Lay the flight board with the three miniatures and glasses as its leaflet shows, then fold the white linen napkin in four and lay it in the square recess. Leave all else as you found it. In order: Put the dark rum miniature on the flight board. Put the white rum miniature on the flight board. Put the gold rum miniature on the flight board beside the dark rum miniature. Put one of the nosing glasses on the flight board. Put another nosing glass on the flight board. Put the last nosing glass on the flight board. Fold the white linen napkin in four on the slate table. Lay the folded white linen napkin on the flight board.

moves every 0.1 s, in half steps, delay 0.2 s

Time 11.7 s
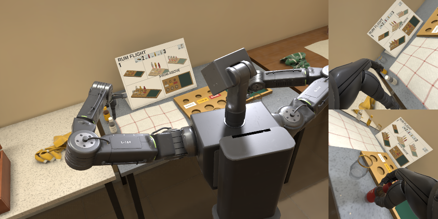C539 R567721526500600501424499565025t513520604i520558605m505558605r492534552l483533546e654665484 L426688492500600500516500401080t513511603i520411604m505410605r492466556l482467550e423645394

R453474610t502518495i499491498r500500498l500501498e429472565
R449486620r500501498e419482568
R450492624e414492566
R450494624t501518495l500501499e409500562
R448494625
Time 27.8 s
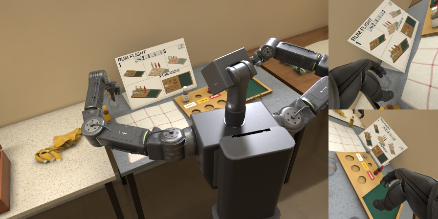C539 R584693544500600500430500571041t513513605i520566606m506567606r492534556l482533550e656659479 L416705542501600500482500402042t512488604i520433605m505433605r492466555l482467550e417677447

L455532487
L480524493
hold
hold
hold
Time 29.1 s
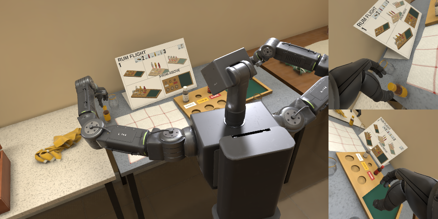C539 R584693544500600500430500571041t513513605i520566606m506567606r492534556l482533550e656659479 L402710538500600500482500402042t512488604i520433605m505433605r492466555l482467550e416678446

L501538497
L500556496
L500564496e500516496
L500562496e501514497
L500554496e501510497
L501534497e501508502
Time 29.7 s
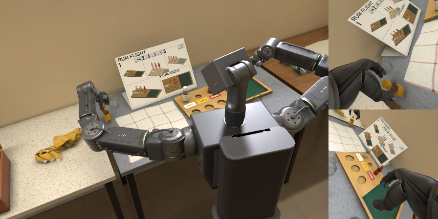C539 R584693544500600500430500571041t513513605i520566606m506567606r492534556l482533550e656659479 L402719538500600500482500402042t512488604i520433605m505433605r492466555l482467550e416681445

L501516497
hold
Lt500497500i500503500m500503500
Lt500495500i500505500m500505500
Lt500495500i500505500m500505500
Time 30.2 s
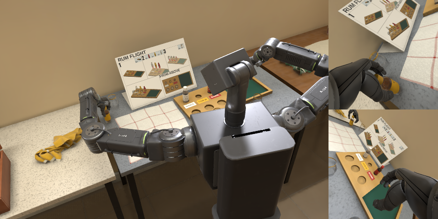C539 R584693544500600500430500571041t513513605i520566606m506567606r492534556l482533550e656659479 L402726538500600500482500402042t512488604i520433605m505433605r492466555l482467550e416682444

Lt500495500i500505500m500505500
Lt500496500i500505500m500505500
Lt500496500i500505500m500505500
Lt500499500i500506500m500505500
Lt500501500i500506500m501500500
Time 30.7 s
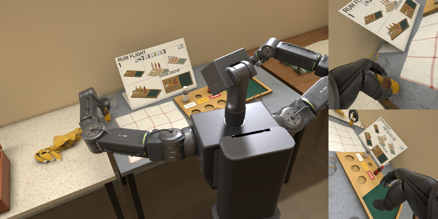C539 R584693544500600500430500571041t513513605i520566606m506567606r492534556l482533550e656659479 L402726538500600500482500402029t513483605i520440605m505440605r492466555l482467550e416682444

Lt500495499i500502499m500502499
Lt501486497i499503498m500504498r500500498l500500498
L501494497t501484496i499504498m499506498l501500498
L501472497t501486497r500500498
L506446494i499507499m500507498r500500498l501499498
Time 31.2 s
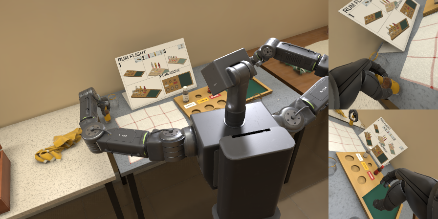C539 R584693544500600500430500571041t513513605i520566606m506567606r492534556l482533550e656659479 L402726538500600500482500402026t512482604i520444605m505442605r492466555l482467550e416682444

L529434474r500500498
L555438452t501487497r500500498l500500498
L582458429t501485496i499508497m500508497r500500498l500500498
L595478417t501483496m500509497r500500498
L605492409t501482495i499509497r500500498l500500498
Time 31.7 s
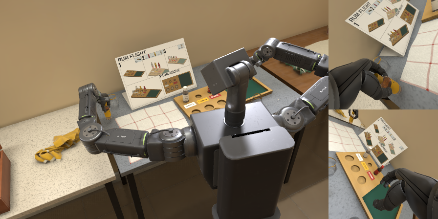C539 R584693544500600500430500571041t513513605i520566606m506567606r492534556l482533550e656659479 L406717535500600500482500402025t513481604i520443606m505442605r492466551l483466547e415679439

L610496411499502498500r500500498
L618498420t502482495i499508498l500499498
L626498434
L632498453r499499499
L636498472
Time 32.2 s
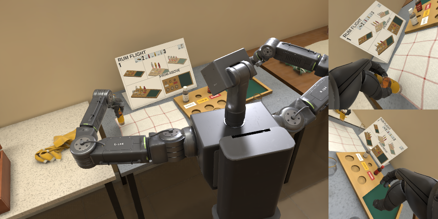C539 R584693544500600500430500571041t513513605i520566606m506567606r492534556l482533550e656659479 L427714517499600501482501402024t512481604i520444605m505443605r492466549l482466544e412676420

L639498493
L640496511
L639496524r500499499l500499499e508520606
L635496530e515518618
L635496533e526516628
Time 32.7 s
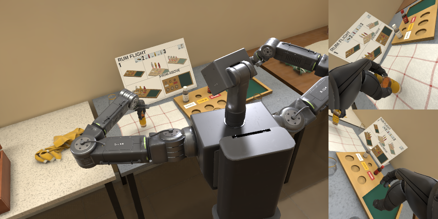C539 R584693544500600500430500571041t513513605i520566606m506567606r492534556l482533550e656659479 L455714511499600500481500402024t513480604i520444605m505442605r491465548l482466543e412677424

L636496535e540510636
L635494537e550490638
L633494538e559466634
L628496546e572450627
L623496556e581438620
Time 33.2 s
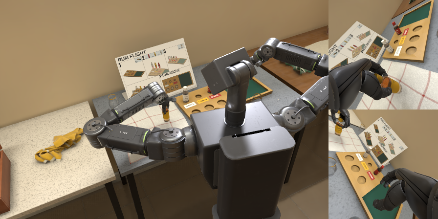C539 R584693544500600500430500571041t513513605i520566606m506567606r492534556l482533550e656659479 L484714518500600500481500402024t513480604i520444605m505442605r491464547l482465542e419679451

L614496573e591426609
L601496587e598438598
L584494604e598460584
L569494615e592484571
L555496623
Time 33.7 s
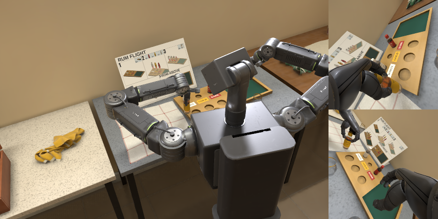C539 R584693544500600500430500571041t513513605i520566606m506567606r492534556l482533550e656659479 L510713531500600499481499402024t513480604i520444605m506442605r491464547l482465542e437666476

L546496626
L539498627
L536502622
L526520593
L516534560
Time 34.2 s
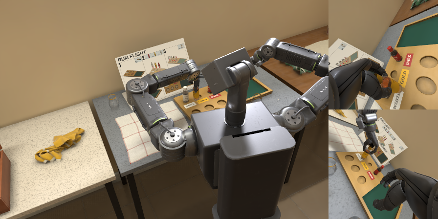C539 R584693544500600500430500571041t513513605i520566606m506567606r492534556l482533550e656659479 L524713557499600499481499402024t513480604i520444605m505442605r491464547l482465542e458666490

L505532529
hold
hold
L496500498
hold
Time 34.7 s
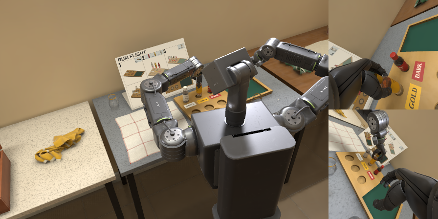C539 R584693544500600500430500571041t513513605i520566606m506567606r492534556l482533550e656659479 L528718571500600500481500402024t513480604i520444605m505442605r491464547l482465542e469671495

hold
hold
L496498498
L495498499
L494498497
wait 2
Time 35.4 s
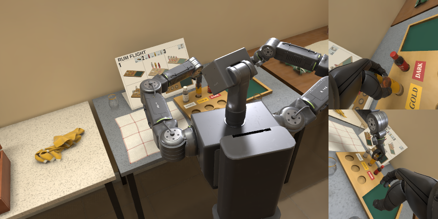C539 R584693544500600500430500571041t513513605i520566606m506567606r492534556l482533550e656659479 L528718571500600500481500402024t513480604i520444605m505442605r491464547l482465542e469671495

Lm500510496
hold
hold
L499508498502500503500
L501518497503500505500
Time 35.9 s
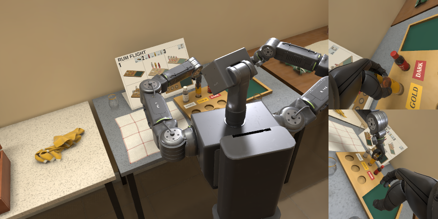C539 R584693544500600500430500571041t513513605i520566606m506567606r492534556l482533550e656659479 L528718571500600500481500402024t513481604i520444605m506443605r491464547l482465542e468671495

L501528497
L501532497
L499524498
hold
hold
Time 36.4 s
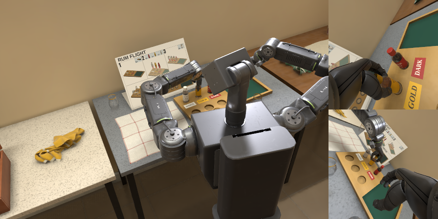C539 R584693544500600500430500571041t513513605i520566606m506567606r492534556l482533550e656659479 L528723571498600501481501402024t513481604i520444605m506443605r491464547l482465542e469673495

hold
R514512496500504500500t500495500i500505500m500505500 Lt501491498i499504499m499505498
R533528493500506500500t500493500i500507500m500507500 L498496497t499500500i500501500m500501500
R554548489500508500500 L498474497t500501500i500499500m500499500
R568562486500510500500 L498446497t500501500i500498500m501498500
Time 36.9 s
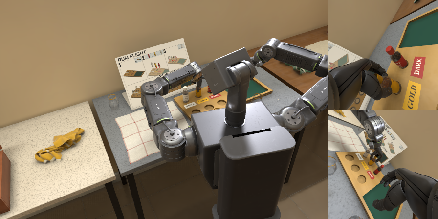C539 R585694544500600500431500572045t513511605i520569606m506569606r492534556l482533550e656659478 L528724571498600501481501402025t513481604i520444605m506443605r491464547l482465542e469674495

R574570485500510500500 L497414495t500501500i500497500m500497500
R570572485502510499500 L490398490t500502500i500497500m500497500
R551566489 L473392477t500505500i500493500m500493500r500500502l500501503e473444486
R528556493499504498500 L450396462t500504500r500501503l500501502
R510536497 L428410444m499496500r500502506l501502505
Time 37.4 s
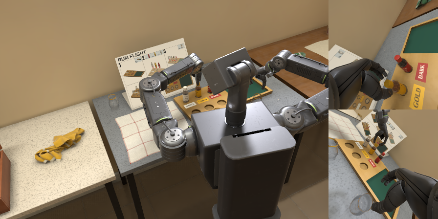C539 R600708541499600501436499577054t513506605i520573606m506573606r492534556l482533550e663668468 L527710570498600502481501402032t513484604i520440605m506439605r491464547l482465542e468668494

R501518497 L412424433i500498500l501502503
L402448423r500500503l500501504
L394468418497500499500r500500502l500500503e399490434
L392486414r500500502l500500501e398498423
L391494415496500498500l500500501e403504417
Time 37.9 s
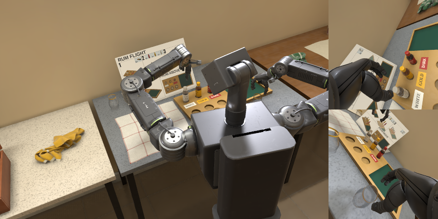C539 R602714541500600500436500577055t513506605i520573606m506573606r492534556l482533550e665670466 L511694558498600502481502402041t513487604i520434605m505434605r492466553l482467548e452659486

L390498414r500500501
L390500414r500500501
L393500416
L399500422497500499500
L409500428
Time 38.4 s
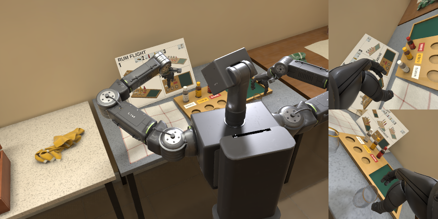C539 R602714541500600500436500577055t513506605i520573606m506573606r492534556l482533550e665671466 L487692541499600502481502402041t513488604i520434605m505434605r492466555l482467550e430660468

L418500434
L427502443497500499500
L440502452
L460502468
L478500483
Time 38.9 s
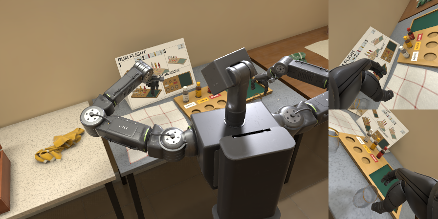C539 R602714541500600500436500577055t513506605i520573606m506573606r492534556l482533550e665671466 L469692527500600501481501402041t513488604i520434605m505434605r492466555l482467550e418665449

hold
hold
hold
hold
hold
hold
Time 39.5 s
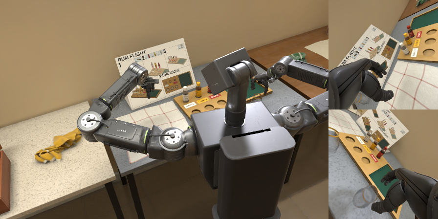C539 R602714541500600500436500577055t513506605i520573606m506573606r492534556l482533550e664671466 L465692525500600500481500402041t513488604i520434605m505434605r492466555l482467550e416666443

L503500498
hold
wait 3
R495498487
R490498476
R491498477
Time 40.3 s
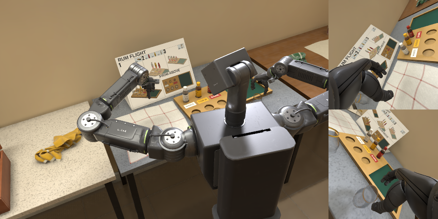C539 R602714541500600500436500577055t513506605i520573606m506573606r492534556l482533550e664671466 L465693525500600500481500402041t513488604i520434605m505434605r492466555l482467550e416666443

hold
hold
hold
R498518497
R496534493
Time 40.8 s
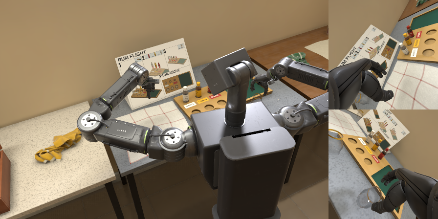C539 R601714538500600500437500577055t513506605i520573606m506573606r492534556l482533550e665671464 L465693524500600500481500402041t513488604i520434605m505434605r492466555l482467550e416666443

R496546493
R498544497
R501532497
R501516497
hold
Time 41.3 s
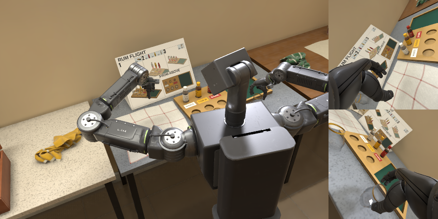C539 R600721537500600500436500577055t513506605i520573606m506573606r492534556l482533550e665672464 L465693525500600500481500402041t513488604i520434605m505434605r492466555l482467550e416666443

Rt500504500i500499500m500497500
Rt500506500i500497500m500495500
Rm500495500
Rt500505500i500497500m500495500
Rt500504500i500497500m500494500
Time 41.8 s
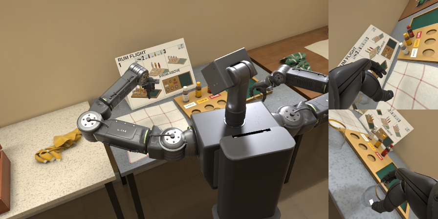C539 R600723537500600500436500577050t513509605i520572606m506571606r492534556l482533550e665673464 L465693525500600500481500402041t513488604i520434605m505434605r492466555l482467550e416666443

Rt500504500i500497500m500494500
Rt500504500i500496500m500497500
Rt500499500i500495500m500500499
Ri500494500
Ri500494499
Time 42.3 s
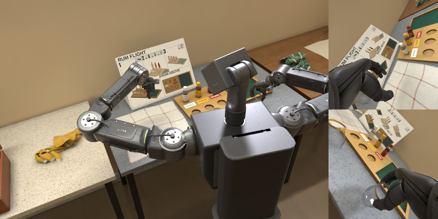C539 R600723537500600500436500577040t513513605i520568606m506565606r492534556l482533550e665673464 L465693525500600500481500402041t513488604i520434605m505434605r492466555l482467550e416666443

Rt500501500i500498500
Rt500508499i499497499m500497499r500500499l500500499
Rt501511498i499497499m500496499r500500497l500500498
Rt500508499
R499494498t501508499i500495499l500500498
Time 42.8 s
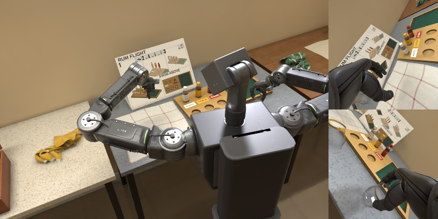C539 R600723537500600500436500577039t513512605i520563606m506565605r492534556l482533550e665673464 L465693525500600500481500402041t513488604i520434605m505434605r492466555l482467550e416666443

R499472498t500509499m500495499r500500498l501500498
R493448500i499494499r500500498
R468436509t501511498r500500498l501500498
R437436518i499493499m499494499r500500498l500500498e470460557
R406454529t501513498r500500498e455450582 Le502490499
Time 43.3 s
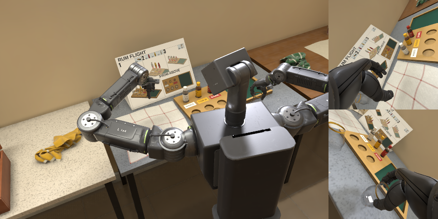C539 R600719537500600500437500577037t513514604i520563605m506565605r492534552l483533547e665672464 L465693525500600500481500402041t513488604i520434605m505434605r492466555l482467550e416666443

R387472536t501514498i499492499m500493499r500500498l500500498e436448597
R377486539t501515498r500501498l500501498e425456601
R373492539e416458598
R372494538t501515497m500493498
R378500536r500501499l500501499
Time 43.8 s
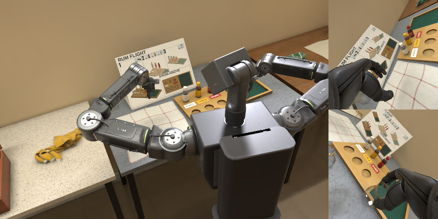C539 R581711544501600499437501577036t513514604i520563605m505564605r492534549l482533544e656663481 L465693525500600500481500402041t513488604i520434605m505434605r492466555l482467550e416665443

R405516527
R438532517
R472530507
Rr499501499
hold
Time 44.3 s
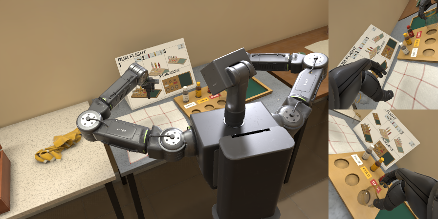C539 R559713552501600499436501577036t513514604i520563605m505564605r492535547l482535542e639658497 L465693525500600500481500402041t513488604i520434605m505434605r492466555l482467550e416665443

R501500497
hold
hold
R501510497
R498522497
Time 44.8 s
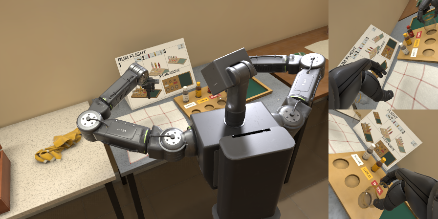C539 R557715553500600500436500577036t513514604i520563605m505564605r491536547l482535542e637659498 L465693525500600500481500402041t513488604i520434605m505434605r492466555l482467550e416665443

R498532497
R498534497
R501524497
hold
hold
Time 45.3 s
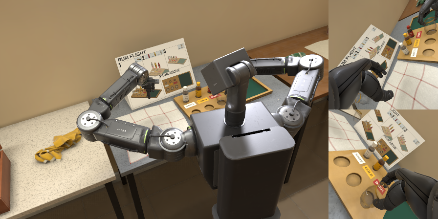C539 R557720552500600500436500577036t513514604i520563605m505564605r491536547l482535542e637661499 L465693525500600500481500402041t513488604i520434605m505434605r492466555l482467550e416665443

hold
R502502499t500507499i500496499m500496499 L479500512500496500500t500505500i500494500m500495500
R502498499t500499500i500499500m500499500 L454498529500492500500t500507500i500493500m500493500
R502480499i500501500m500501500e497486499 L428498547500488500500
R501454497t500499500i500502500m500502500 L408498560500484500500
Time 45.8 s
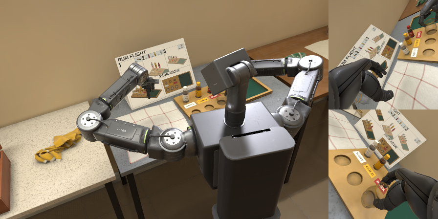C539 R557721552500600500436500577036t513514604i520563605m505564605r491536547l482535542e637662499 L465693525500600500482500402042t513488604i520433605m505433605r492466555l482467550e416665443

R504426495t500499500i500503500m500503500 L398500566500482500500
R510406494t500498500i500503500m500503500 L391500568500480500500
R523394491t500494500i500507500m500506500r500499503l500499503 L390498569501480502500
R537392488e522464471 L390500569501480502500
R559408482r500499506l500498505 L391502570504480502500
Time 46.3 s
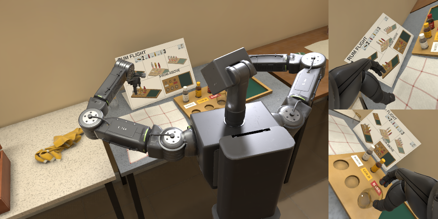C539 R557711552500600500437500577042t513512604i520566605m505567605r491536547l482535542e638658498 L446693538501600499493499400054t513494604i520427605m505427605r492466555l482467550e417666447

R581430476m500501500r500500504l500499503 L392510569504480502500
R596458470r500500502 L398530566502480503500
R600480470r500500502l501500501 L406552561501482502500
R591494473l501500501 L417574553501484502500
R571500479l501500501 L428588544502486503500
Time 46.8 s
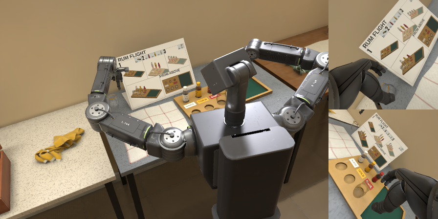C539 R570693548500600501437499577053t513506604i520572605m505572605r491535553l481533547e648654488 L423695554501600499507499400054t513494604i520427605m505427605r492466555l482467550e422666458

R543500487r500500501l500500501 L450586529502490503500
R521500492r500500501l500500501 L471574517e518526527
Rl500500501 L488546507
L496522500
Rr500499501 L499506498
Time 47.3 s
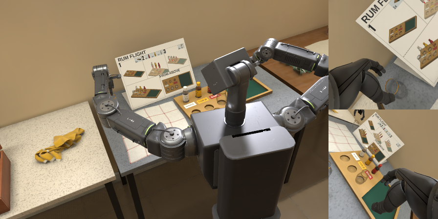C539 R583693544500600500436500577053t513506604i520572605m505572605r491534554l482533549e656659479 L409711563501600499515499401054t513494604i520427605m505427605r492466555l482467550e428672468

hold
hold
hold
L499516498
L496534498
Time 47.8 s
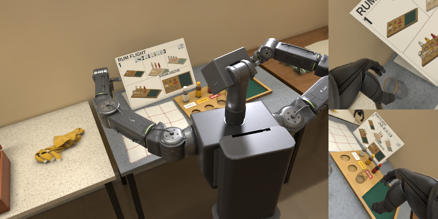C539 R584693544500600500437500577053t513506604i520572605m505572605r491534556l482533550e656659479 L408714564500600500516500401054t513494604i520427605m505427605r492466555l482467550e429673468

L496546498
L498544497
L501530497
L501514497
hold
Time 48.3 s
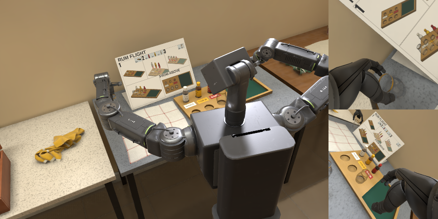C539 R584693544500600500437500577053t513506604i520572605m505572605r491534556l482533550e656659479 L408722564500600500516500401054t513494604i520427605m505427605r492466555l482467550e429676468

Lt500496500i500503500m500503500
Lt500494500i500506500m500505500
Lm500505500
Lt500495500i500505500m500505500
Lt500496500i500505500m500505500
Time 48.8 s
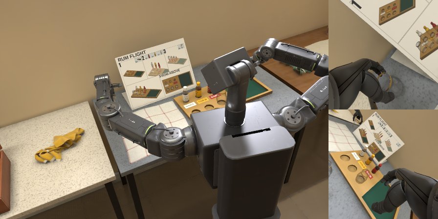C539 R584693544500600500437500577053t513506604i520572605m505572605r491534556l482533550e656659479 L408723564500600500516500401047t513491604i520431605m505430605r492466555l482467550e429677468

Lt500496500i500505500m500505500
R501498497 Lt500500501i500505500m500505500
Lt500501500i499500500m500502500
Lt500494499i499502499m500502499l501500500
Lt501486498i499504500m500503499r500500498l501500498
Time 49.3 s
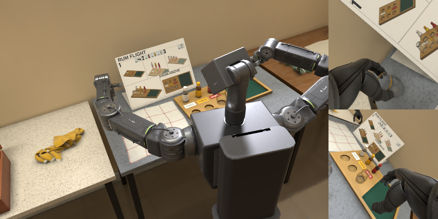C539 R584693544500600500437500577053t513506604i520572605m505572605r491534556l482533550e656659479 L408723564500600500516500401039t512489605i520437605m505437605r492466555l482467550e429677468

L501494497t501485497i500506499m500505498
L502472496t501490499i500505500m500504499r500500497
L505446493t501490499i499507499m500506499l501500498
L522434471500502500500i499507499r500500498
L543438443500504500500t501489498r500500498l500500498
